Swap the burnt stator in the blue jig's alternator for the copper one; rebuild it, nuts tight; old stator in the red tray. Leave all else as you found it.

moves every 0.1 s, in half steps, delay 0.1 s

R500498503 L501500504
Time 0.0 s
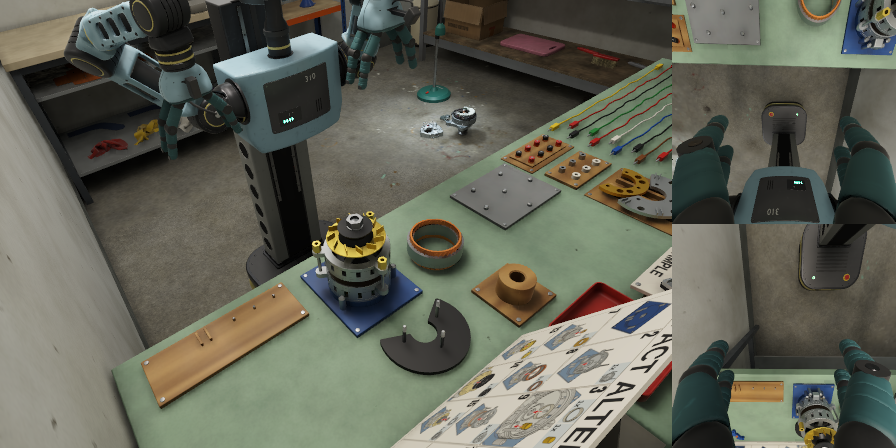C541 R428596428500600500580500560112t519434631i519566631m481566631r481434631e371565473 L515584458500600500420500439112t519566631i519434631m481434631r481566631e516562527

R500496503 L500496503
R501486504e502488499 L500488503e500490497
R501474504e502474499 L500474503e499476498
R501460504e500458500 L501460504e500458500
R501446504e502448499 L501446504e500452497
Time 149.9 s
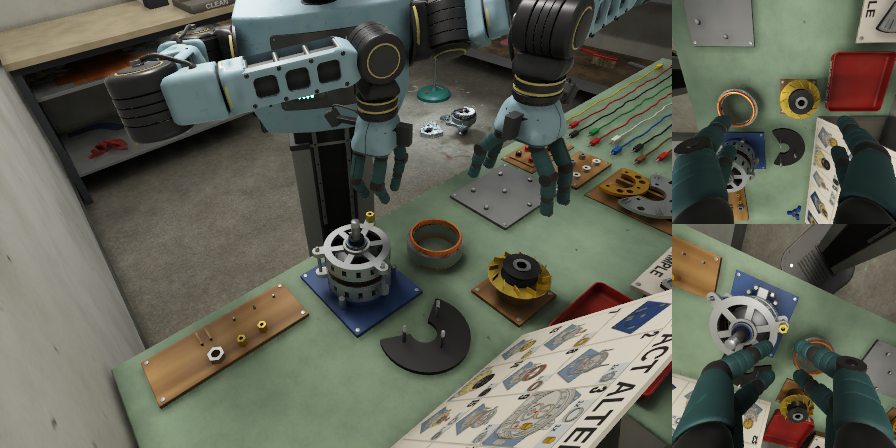C541 R509607392500600500551500586021t518481631i519518631m481518631r481482631e433558383 L558598377500600500559500419110t519563631i519437631m481437631r481563632e606547437

hold
R499520511500456500500
R499542516500416500500
R499564518500402500500
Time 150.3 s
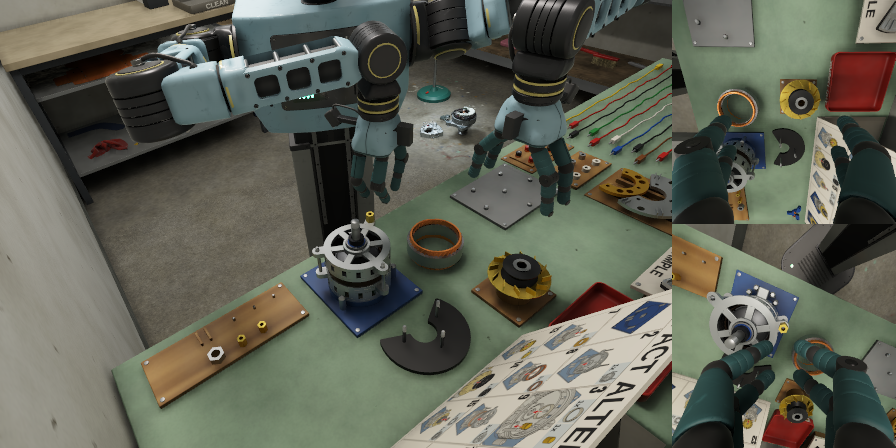C541 R509609393500600500542500591021t518481631i519518631m481518631r481482631e434559383 L558598377500600500559500419110t519563631i519437631m481437631r481563632e606547437

R499572516500414500500
R499568511500444500500
R498556507t500504500i500496500m500496500r500504500
R498536504
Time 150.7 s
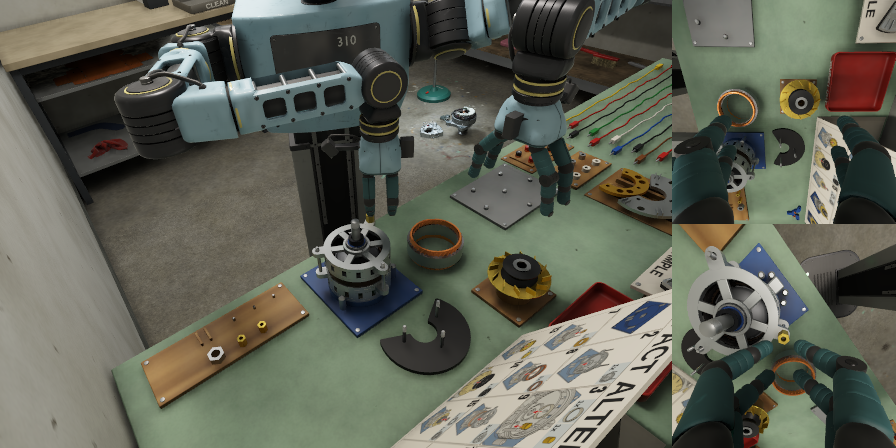C541 R509619395499600500500500600020t518481631i519518631m481518631r481482631e434565382 L558598377500600500559500419110t519563631i519437631m481437631r481563632e606547437

R498518504t500504500i500496500m500496500r500504500
Rt500504500i500496500m500496500r500504500
Rt500504500i500496500m500496500r500504500
Rt501500500i500499500m500499500r500501500
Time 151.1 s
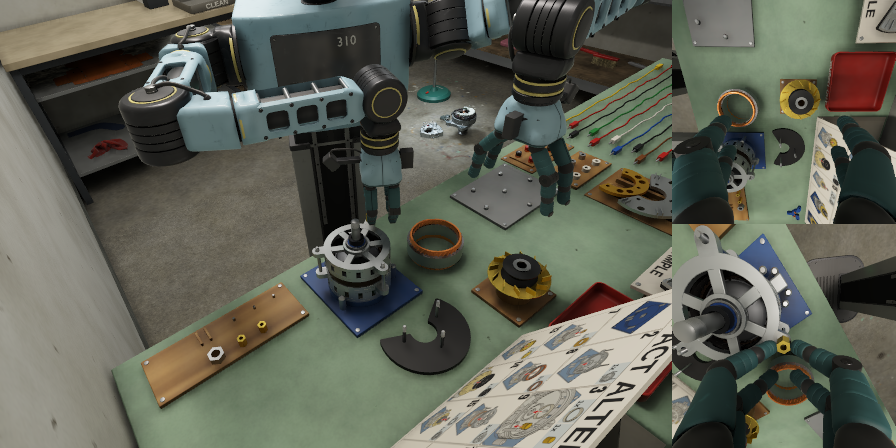C541 R509623395500600500497500600011t518486631i519513631m481513631r481487631e434566382 L558598377500600500559500419110t519563631i519437631m481437631r481563632e606547437

Rt500514493i500478489m500479489r500521489
Rt500527483i500461471m500462471r500538471
Rt500535474i500454455m500458458r500542458
R497498502499498498500i500454455
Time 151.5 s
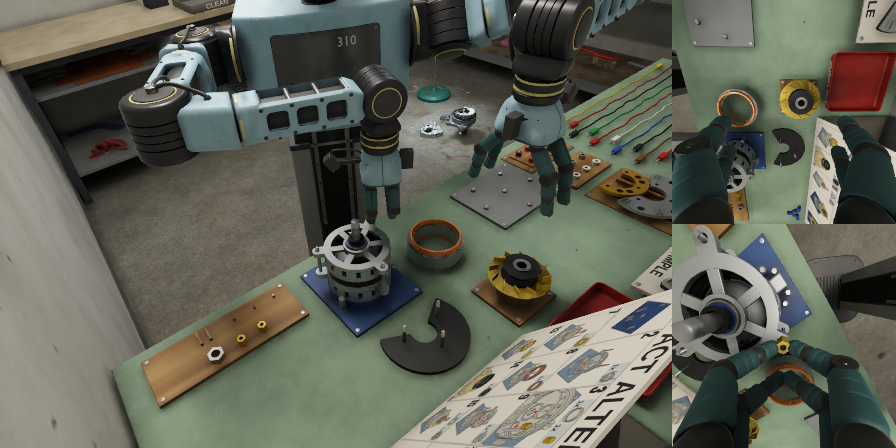C541 R509623395500600500497500600006t518489629i519511630m481505627r481495627e434566382 L558598377500600500559500419110t519563631i519437631m481437631r481563632e606547437

Ri500454454m500460460r500540460
R497498502500498500500
R497498502500498500500
R497498502500496500500
